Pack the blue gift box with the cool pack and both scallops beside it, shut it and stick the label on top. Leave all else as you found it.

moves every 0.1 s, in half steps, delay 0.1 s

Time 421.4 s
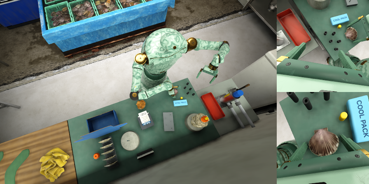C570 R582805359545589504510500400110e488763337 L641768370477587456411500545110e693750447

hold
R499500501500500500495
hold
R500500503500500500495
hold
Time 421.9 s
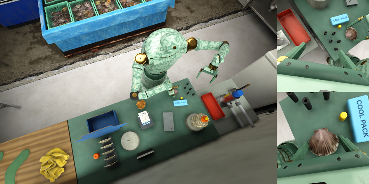C570 R582805358545589504509500400096e488763337 L641768370477587456411500545110e693750447

R500500500500500500495
R500500500
R500500500500500500495
hold
R499500501500500500495
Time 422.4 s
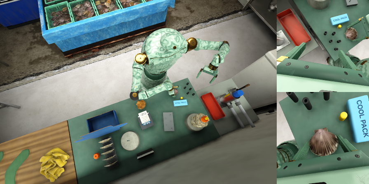C570 R582805358545589504509500400092e488763337 L641768370477587456411500545110e693750447

R499500501500500500504
hold
R500500500500500500504
hold
hold
R497472500500500500504 L483504486500510500480
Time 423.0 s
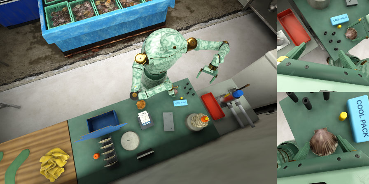C570 R582805358545589504509500400089e488763337 L641768370477587456411500545110e693750447

R490444496 L467508471500522497500
R466432484500504500500 L455512460500530497500
R441436475500506500500 L449514455501532499500
R421440467500508500500 L445516453503534497500
R413448461500510500500 L445516453501536496500
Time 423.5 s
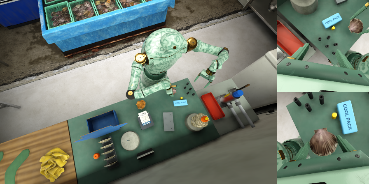C570 R570789353545589502505499400088e475754339 L630772359468588465426500567090e689755428

R408452460500510500500 L446516452500536497500
R407452459501510501500 L446516452501536499500
R408452460501510501500 L446516455501536499500
R408450460500512500500 L448514453500536497500
R408450460500512500500 L448514453500534497500
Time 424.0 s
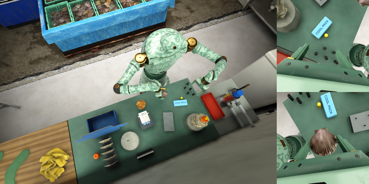C570 R545776342545589497495500400088e451746352 L615776345460589479454501589090e680756407

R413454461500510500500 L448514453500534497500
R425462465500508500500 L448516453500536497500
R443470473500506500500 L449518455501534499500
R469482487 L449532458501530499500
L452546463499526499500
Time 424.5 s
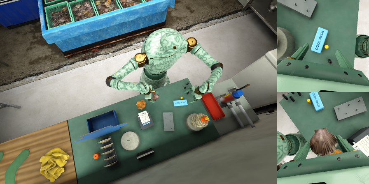C570 R528767334545589495489500401088e440743363 L600783333458590494485500599090e666754391

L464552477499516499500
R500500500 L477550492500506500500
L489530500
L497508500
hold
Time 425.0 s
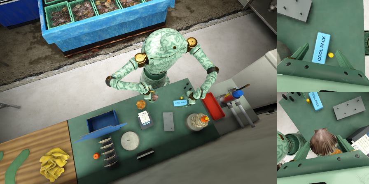C570 R528767334545589495489500401088e440743363 L595792329458591497493500600090e660758387

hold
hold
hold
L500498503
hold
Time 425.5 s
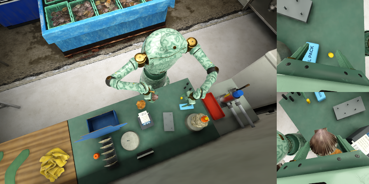C570 R528767334545589495489500401088e440743363 L595792329458591497493500600090e660758387

hold
hold
L524498487500500500482
L547500473e504496504
L560500466500498500500e506494503
L563500463e504488501
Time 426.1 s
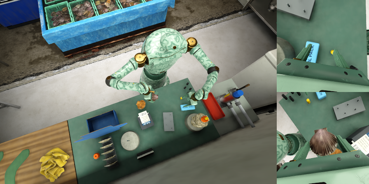C570 R528767334545589495489500401088e440743363 L601792325458590497493500600072e661757388

L557500466
L546498475499498499500
L527498487
hold
hold
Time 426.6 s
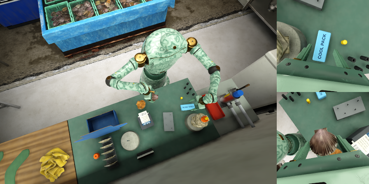C570 R528767334545589495489500401088e440743363 L613792319458591496491500600072e661754387

hold
hold
hold
L492518500
L484536499500502500500
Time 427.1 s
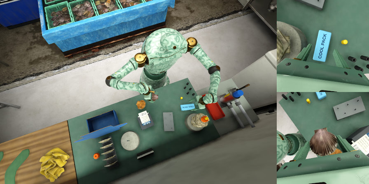C570 R528767334545589495489500401088e440743363 L612794318458591496491501600072e661755387

L483542498
L483540498
L483534500
L487526502501500501500
L493512502
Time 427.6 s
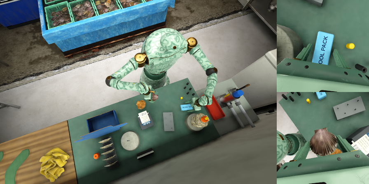C570 R528767334545589495489500401088e440743363 L608804318458591497492500600072e658760386

L497504500500500500500
hold
hold
L500498503500500500481
hold
L500498500
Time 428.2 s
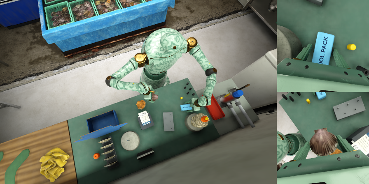C570 R528767334545589495489500401088e440743363 L608805318458591497492500600055e658761386

L500498500
hold
L500498503500500500496
hold
L500498500
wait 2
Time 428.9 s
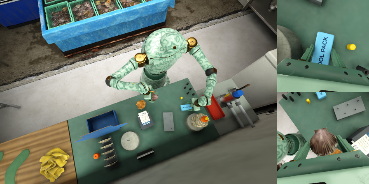C570 R528767334545589495489500401088e440743363 L608805318458591497492499600056e657761386

L499472504500500500504
L497446509500498500500
L493438513499488499500
L488442516500478500500
L485456513500470500500
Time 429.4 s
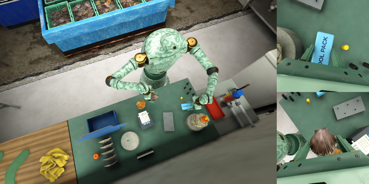C570 R528767334545589495489500401088e440743363 L607795320459591494486500599055e661756387

L483468512501466499500e509506508
L483476515501464499500
L483476515501464499500
L485476513501464499500
L485478513503466500500
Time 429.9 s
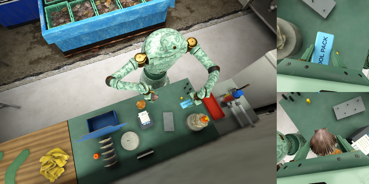C570 R528767334545589495489500401088e440743363 L602787323464591482454499589055e663757389

L485478513501466501500
L485476513500464500500
L483476515501464499500
L483476515501466499500
L485478513501466499500
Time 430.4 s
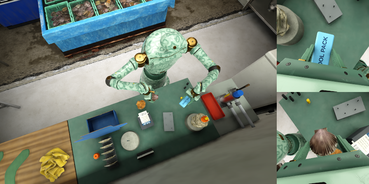C570 R528767334545589495489500401088e440743363 L598781327472592472427498568055e662755388

L486478515501464499500
L485476516501464499500
L485476516501464499500
L485476516501464499500
L485476516501466499500
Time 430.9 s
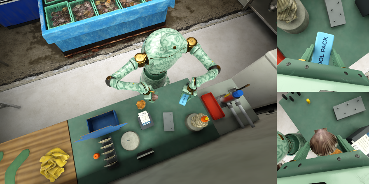C570 R528767334545589495489500401088e440743363 L594775330484592465408499539055e659749385

L485478516501466499500e484462488
L486478515501464499500e487454490
L488478516501466499500e484454491
L488480516501470499500e481464491
L490482513501476499500e483474492
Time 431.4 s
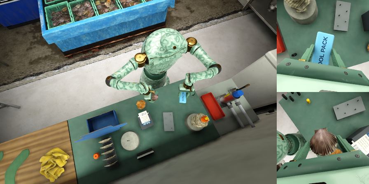C570 R528767334545589495489500401088e440743363 L590769334497593463400500508055e654739382

L493484510501480499500e486474495
L494492506500488500500e491482497
L497496503
hold
hold
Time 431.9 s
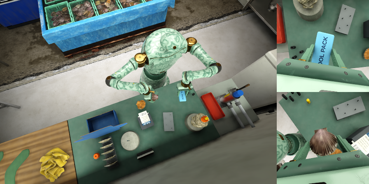C570 R528767334545589495489500401088e440743363 L589767336502593464400500495055e652735381

hold
B500498500
B500494500
R499498501 B499489500
B499485500
B499481500
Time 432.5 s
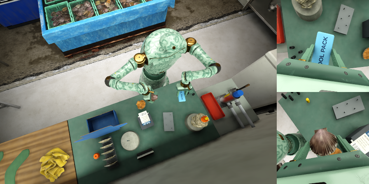C570 R525767333545589495489500401088e435743362 L586767335501593464400500495055e648735380

B499476500
B499472500
B498468500
B498465500
B498461500
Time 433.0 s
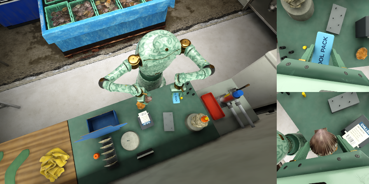C570 R510767329545589495489500401088e420743358 L571767331501593464400500495055e632735376

B498457500
B498455500
B498452501
B497450501
B497447500
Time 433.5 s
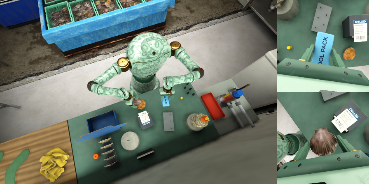C570 R486767323545589495489500401088e395743351 L547767324502593464400500495055e608735370

B497444500
B497443500
B497441500
B497440500
B497440500
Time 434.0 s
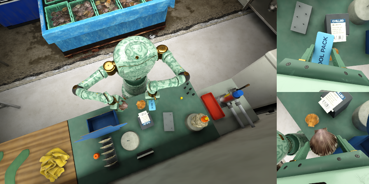C570 R456767314545589495489500401088e364743342 L517767316502593464400500495055e577735361

B497440500
B497440500
B497440500
B497440501
B497441501
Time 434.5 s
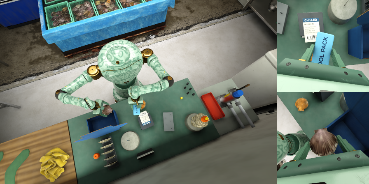C570 R423767306545589495489500401088e332743333 L484767307502593464400500495055e544735352

B497442500
B497443500
B497445500
B498447500
B498450500
